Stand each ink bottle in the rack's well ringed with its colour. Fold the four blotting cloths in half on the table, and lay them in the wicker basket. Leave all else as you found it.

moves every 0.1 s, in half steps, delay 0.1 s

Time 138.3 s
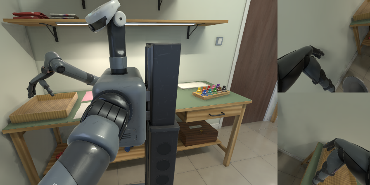C521 R360572439500600500400500496096t517487622i529606623m506607625r482607621e437576496 L366572314500600500598500479096t517513622i529394623m506393625r482393621e448570261

B510500440
B511499435
L501498503 B512499430
L499500502 B513499426
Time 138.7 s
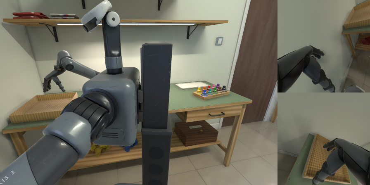C521 R368572462500600500401500514096t517487622i529606623m506607625r482607621e455576505 L351572338500600500592500462096t517513622i529394623m506393625r482393621e421570272

R499500502 B513499423
B514499421
B514499418
R502500501 B515499416
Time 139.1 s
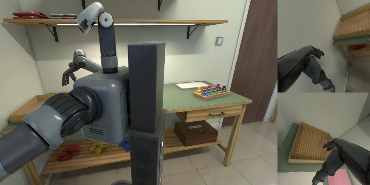C521 R384572489500600500407500536096t517487622i529606623m506607625r482607621e479576511 L338572372500600500581500441096t517513622i529394623m506393625r482393621e391570292

B515499414
B515499413
B515499414
L502498501 B515499414
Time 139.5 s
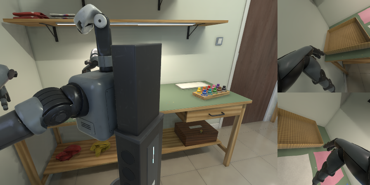C521 R408573514500600500419500559096t517487622i529606623m506607625r482607621e505577510 L334573412500600500564500423096t517513622i529394623m506393625r482393621e365570321

B515499415
B514499417
B514499419
B514499421
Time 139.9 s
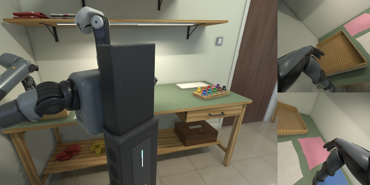C521 R437573531500600500436500577096t517487622i529606623m506607625r482607621e530577504 L341573451500600500542500409096t517513622i529394623m506393625r482393621e348569355

B513499425
B512499429
B512499434
B511499438
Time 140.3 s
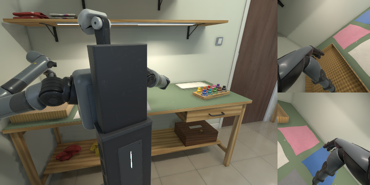C521 R466573540500600500455500589096t517487622i529606623m506607625r482607621e550577493 L354572483500600500521500402096t517513622i529394623m506393625r482393621e340569387

B510499443
R498500499 L499500497 B509499448
B508499455
B507499462
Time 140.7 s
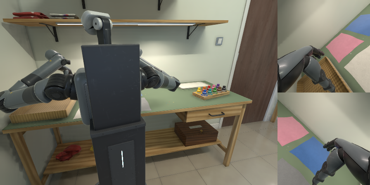C521 R488573542500600500470500595096t517487622i529606623m506607625r482607621e563577483 L369572505500600500505500400096t517513622i529394623m506393625r482393621e338570411

B506499468
B505499473
R498500499 L499500497 B503499480
B502499487
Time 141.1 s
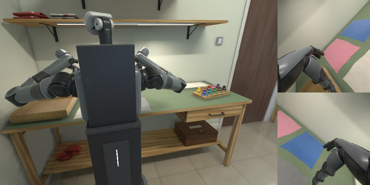C521 R501573542500600500479500598096t517487622i529606623m506607625r482607621e569577476 L378573516500600500495500400096t517513622i529394623m506393625r482393621e339570424

R498498499 B501499494
hold
L498500499
hold
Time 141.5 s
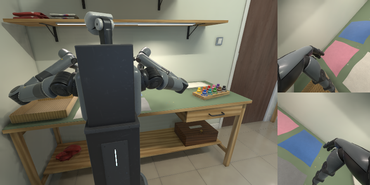C521 R503573542500600500481500598096t517487622i529606623m506607625r482607621e570576476 L380573518500600500494500400096t517513622i529394623m506393625r482393621e339570425

hold
B500500500
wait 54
R500502500t500503501i500497501m500497500r500497500 L506502502t500491502i499507502m500503500r500504500
R499504502t500508502i499492501m500491500r501491500 L513504505t500485502i499513502m500509500r501509500
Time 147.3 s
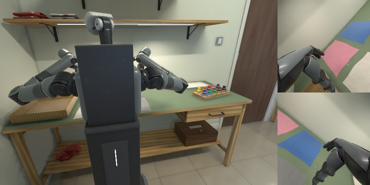C521 R503573542500600500481500598096t517488622i529605624m506606625r482606621e570576476 L380573518500600500494500400096t517511622i529396624m506394625r482394621e339570425

R498510504t500511501i499489501m500488500r501488500 L525508508t500484501i499514501m500511500r501512500
R497514507500498500500t500511501i499488500m500488500r501489500 L536514513t500488500i499510500m500511500r501512500
R496520509t500511500i499489500m500488500r501488500 L548520520t500489500i499509500m500511500r501512500
R498524510t500511500i499489500m500488500r501488500 L559524525t500487500i499510500m500511500r501512500
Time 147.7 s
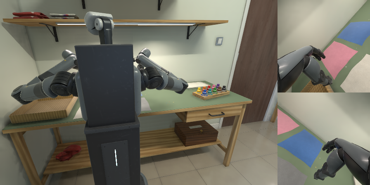C521 R502576543500600500480500598072t517502624i527590625m506591625r483591621e569577475 L388576521500600500494500400066t517493624i527412625m506408625r484410621e341570430

R496528514500498500500t500511500i499488500m500488500r501488500 L569528527t500486500i499509500m500512500r501512500
R494532515t500511500i499489500m500488500r501488500 L574530529i499509500m500512500r501512500
R493538517500496500500t500510500i499489500m500489500r501489500 L576530530t500498500m500512500r501510500
R492544518t500509500i500495500m500495500r500495500 L576530530501502498500t500499500i499506500m500506500r500505500
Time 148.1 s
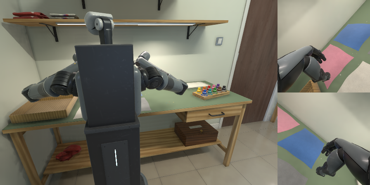C521 R501583547500600500478500598043t517515624i526575625m506575625r485575621e569580475 L403582527500600500494500400040t517480624i526423625m506423625r485425621e346573442

R491548520500496500500t500501500i500497500r500497500 L574530529t500502499i500503499m500501499r500503500
R491548520t501513497i499490498m500495499 L576530530t500495499i500505499m500501499
R491548520502498501500t500503500i500499500m500498500 L576530530t500499500i500502500m500503500
R492550518502498501500t500510498i500495499m500496499 L576530530t500497500i500503500m500501500
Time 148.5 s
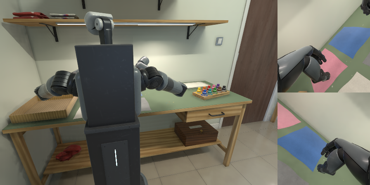C521 R499593551500600500476500597027t518525623i525568624m506571624r485572621e568583474 L420589534500600500493500400034t517478623i526429625m506427624r485428621e355576454

R496552516500496500500t499496501i500504501m500501501 L576530530t501491499i500506499m500503500
R496552514m500501500 L576530530t500500501i500499500m500501500
R495550511 L576530530500502500500t500503500
R497546507t500498500m500501500 L574532529
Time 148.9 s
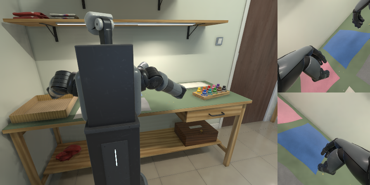C521 R498604554500600500475500597033t517522624i526571625m506571624r485572621e566586472 L436595541500600499492499400031t517476624i526429625m506428624r485428621e366578465

R497544503 L571540528t500502500
R499540502 L563550525
R499534502502498501500 L547558518
R498528499 L528564510
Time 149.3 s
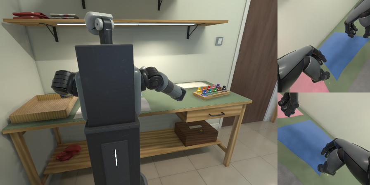C521 R498613555500600500474500597034t517521623i526571625m506572625r485572621e566589470 L450605546499600499491499400034t517478624i526428625m506428624r485428621e377581470

R498522499500500500500 L511560505501500498500
R498518499 L504548502
R500512500 L500532500
R501506498 L500520500
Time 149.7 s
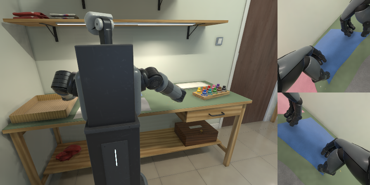C521 R497617555500600500474500597034t517521623i526571625m506572625r485572621e566591469 L452616547500600500491500400034t517478624i526428625m506428624r485428621e378585468

hold
R500500500
L498500499
hold
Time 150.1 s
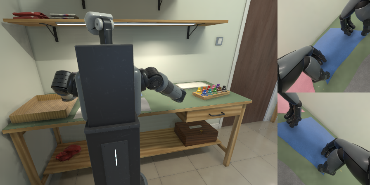C521 R498617555500600500474500597034t517521623i526571625m506572625r485572621e566591469 L452617547500600500491500400034t517478624i526428625m506428624r485428621e378586468

R500500500
R499504502 L499504502
R498510504 L498510504
R500514506 L500516504
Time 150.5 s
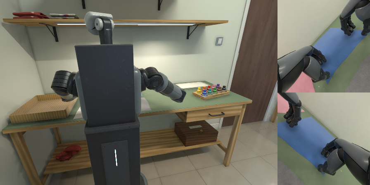C521 R497618556500600500474500597034t517521623i526571625m506572625r485572621e565591469 L452618547500600500491500400034t517478624i526428625m506428624r485428621e378586468

R500514506 L500518504
R498512504 L499514502
R499512502 L500510500
R500512500i500502500 L500508500
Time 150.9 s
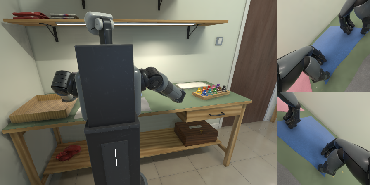C521 R497620557500600501474499597033t517521623i526570625m506572624r485572621e565592469 L452621548500600500491500400034t517478624i526428625m506428624r485428621e379587467

R500510500i500503500 L501510503
hold
Ri500503500 L500510500m500499500
Rt501501500
hold
Rt501501501i500502501 L499508502
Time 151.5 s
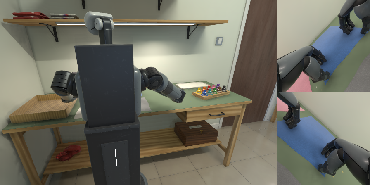C521 R497620556500600500474500597034t517522624i526572625m506572625r485572621e565592469 L452621548500600500491500400034t517479624i526428625m506428624r485428621e379587467

Lt500499500m500499501
hold
Rt501501500
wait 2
Rt500507500i500495500m500495500r500495500 Lt500495500i500505500m500505500r500505500
Rt500506500
Rt500504500i499494500m500495500r500494500 Lt500495500i499505500m500505500r500505500
Rt501502499i499493500m500495500r500494500 L500508500t500495500i499506500m500505500r500505500
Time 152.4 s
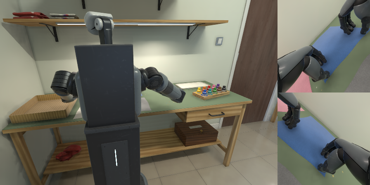C521 R497619556500600500474500597029t516522624i525568625m506567625r486567621e565592469 L452621548500600501491501400027t517476624i526431625m506433625r486433621e379587467

R502510501i499493499m500495500r500494500 Lt500495500i499506500m500505500r500505500
Ri499492499m500495500r501494500 Lt500495500i500503499m500505500r500505500
Ri500497499m500495500r501494500 Lt500495500m500505500r500505500
Rm500495500r501494500 Lt500495500m500505500r500505500
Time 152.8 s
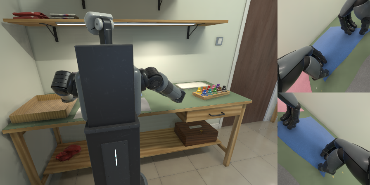C521 R497620557499600501474499597021t517524623i525564625m506561625r486559621e565592469 L452621548500600501491501400017t517470624i525434625m506439625r486439621e379587467

Rm500495500r501494500 Lt500495500m500505500r500505500
Rm500495500r501494500 Lt500494500m500506500r500505500
Rm500495500r501494499 Lt500493499i500499500m500506499r500505500
R500510500m500495500r501494499 Lt500492499m500506499r500505500
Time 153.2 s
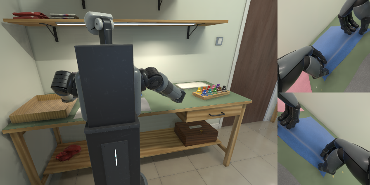C521 R497620557500600501474499597018t517525623i525563624m506555625r487552621e565592469 L452621547500600500491500400012t516468625i525434624m506445625r487445621e379587467

R500512500i500501500m500494500 L499508502t500491499m500506500r500505500
Rm500495500 Li500499500r500505500
Rt500502500r500501500 Lt501491499m500505500r500504500
Rt500507499i500498499m500500499r500504500 Lt501491499
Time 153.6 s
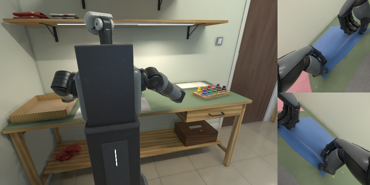C521 R497620557500600501474499597016t517525623i525564624m506550625r487548621e565592469 L452621548500600500491500400006t516463625i525433624m506450625r487451621e379587467

Rt501511498i500495499m500499499 Lt501493498i500501500m500502499r500496500
R503510499t501512498i500495499m500499499 L499508502t501488496i500504499m500504498r500497500
Lt502486495i499506499m500505497
Ri500497500m500498500r500499500
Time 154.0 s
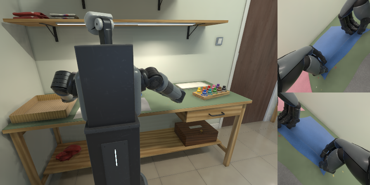C521 R497620556500600500474500597004t517533622i525559623m506549624r487552621e565592469 L452621548500600500491500400001t517461624i525437624m506450625r487449621e379587467

Rt500505499
Rt500505499i500498500r500498500
Rt500506499i500498500m500497500
Rr500498500
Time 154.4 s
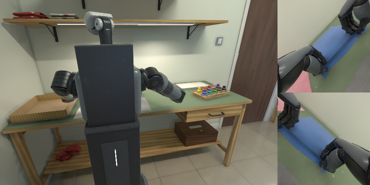C521 R497620556500600500474500597003t517533623i524556623m506549624r487550621e565592469 L452621548500600500491500400000t518460624i525439623m506450625r487449621e379587467

Rt501507498m500497499
Ri500498499m500496499r500498500
hold
Ri500499500
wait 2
Rt500507499
Ri500499500
hold
Rt501512497i500497499m500496498 Lt501485495i500503500m500507498
Rt502522492i499491496m500493496 Lt502475489i499508497m500510496
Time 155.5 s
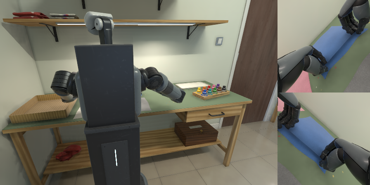C521 R497620556500600500474500597000t517534623i524554623m506547625r487548621e565592469 L452621548500600500491500400000t518459624i525439623m506450625r487449621e379587467

Rt504529487i499487494m500490495 Lt504468484i499512495m500512494
R502508501t504529487 Lt503469484i499511495
L497506501i499511496
hold
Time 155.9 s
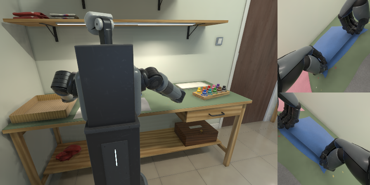C521 R497620557500600500474500597000t517538623i524552623m506548625r487548621e565592469 L452621548500600500491500400000t519455623i525441623m506450625r487449621e379587467

Ri499487495
Ri499487494
Rt504528487
Ri499487494
Rt504529486
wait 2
R502506501 L499502502
R501502503 L498498504
R500494504 L498490506
R500484506 L497480507
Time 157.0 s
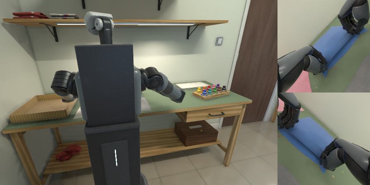C521 R497620557500600500474500597000t517538623i524551623m506547625r487548621e565592469 L452621548500600500491500400000t519455623i525440623m506450625r487449621e379587468

R497472512 L497472512
R497466518 L497468516
R496466524 L499466523
R495466528 L496466531
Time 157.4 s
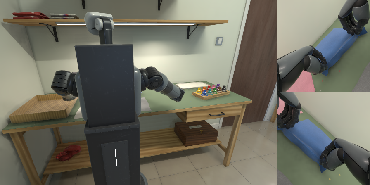C521 R496614560500600500474500597000t517538623i524551623m506547625r487548621e563589474 L451615551500600500491500400000t519454623i525440623m506450625r487449621e380584470

R492468534 L494468534
R493472538 L493472536
R492476540 L494476539
R494482541 L495482542
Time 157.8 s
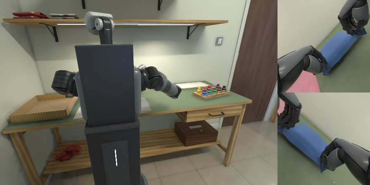C521 R495607567500600500474500597000t517538623i524551623m506547625r487548621e558586481 L450608559500600499491499400000t519454623i525440623m506450625r487449621e383579474

R493488543 L494486545
R492494544 L491492546
R491500546 L492500544
R492504544 L492504544
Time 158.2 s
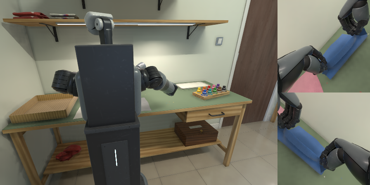C521 R493605577500600499474501597000t517538623i524551623m506547625r487548621e553584487 L448606568500600499491499400000t519454623i525440623m506450625r487449621e388575478

R493510543 L495512543
R494518541 L493516543503500499500
R494524539 L494524539
R494528534 L493528536
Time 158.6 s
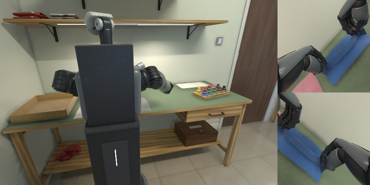C521 R492608586500600499474501597000t517538623i524551623m506547625r487548621e546583491 L447609578500600500491500400000t519454623i525440623m506450625r487449621e393573480

R495530528 L496532529
R495530522 L495530522e516496504
R498528514 L498526514
R499522508 L498522510
